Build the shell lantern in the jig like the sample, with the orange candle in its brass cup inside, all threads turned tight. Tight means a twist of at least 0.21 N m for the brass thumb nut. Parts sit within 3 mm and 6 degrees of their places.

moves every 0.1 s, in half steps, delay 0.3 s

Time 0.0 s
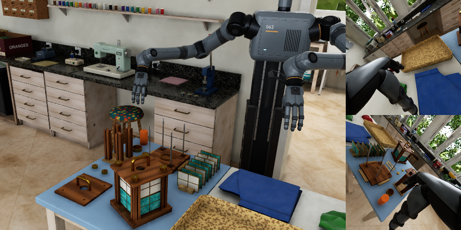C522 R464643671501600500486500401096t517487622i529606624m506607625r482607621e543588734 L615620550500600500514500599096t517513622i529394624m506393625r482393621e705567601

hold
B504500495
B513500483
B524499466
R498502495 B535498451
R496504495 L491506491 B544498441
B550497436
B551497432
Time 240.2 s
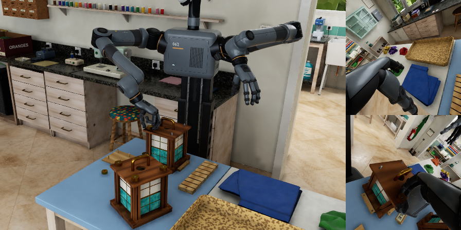C522 R478656607498600500600502499030t517524623i526570625m506570624r487541566e412567672 L575608581498600501457499590096t517513622i529394623m506393625r482393621e641548650

R503500501501388502500
R501500502501388502500e567508445
R499502503499388503500
R498500501499388503500t500501500e550494466
R498500501499388503500t501508498i500496499m500497499r500500499
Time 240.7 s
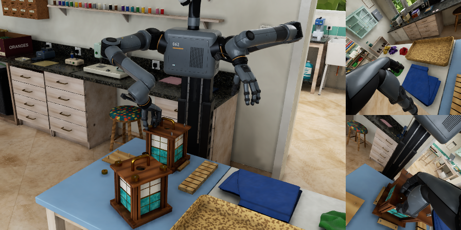C522 R480655607501600499550500587030t517524623i526570625m506570624r487541566e426576656 L575608581498600501457498590096t517513622i529394623m506393625r482393621e641548650

R498500501500414504500t500502500i500498500m500499500r500500501e529490482
R498500501500460504500t500503500i499493500m500494500
Ri500499500m500498500r500500501
Rt501516496i499492498m500494498r500500498
Rt503530488i499486495m500489495r500500497
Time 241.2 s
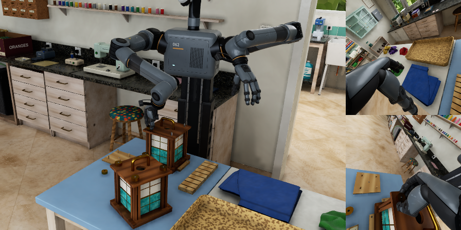C522 R480655607501600500462501593025t517527623i525569624m506568624r487541566e438575647 L575608581498600501457498590096t517513622i529394623m506393625r482393621e641549650

Rt505537483i499482493m500486493
Rt506534484i498481493m500489495r500500497
R499500503500508500500t506532486i498480493m500488495r500500497
R499498503499522498500t506525491i499483495m500491497
R499498503499532498500t507529488i498481494m500489496r500500497
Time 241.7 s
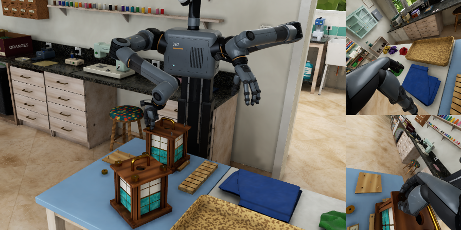C522 R480656607500600500461500592017t515531622i525567624m506562622r487541564e439575647 L575608580498600501457498590096t517513622i529394623m506393625r482393621e641548650

R498500501500536500500t508533485i498480493m500488495
R500500500498536501500t508535483i498480493m500487494r500500497e488498508
R498500501498536501500r500501497
R498500501500536500500t508533486i498481494m500489495
R498500501500536500500t507526490i499484495m500492496r500501498
